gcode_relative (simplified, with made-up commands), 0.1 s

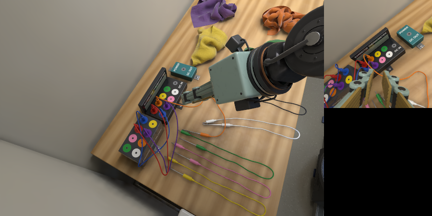R 938 293 156, 60 -3 -80, -59 -69 -41, 22. Base. Camera 825 552 615, 34 -36 -87, -87 -47 -14

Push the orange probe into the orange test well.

G91 G1 X-9.9 Y2.7 Z0.3 A-2.2 B-1.8 C2.5 S22.3
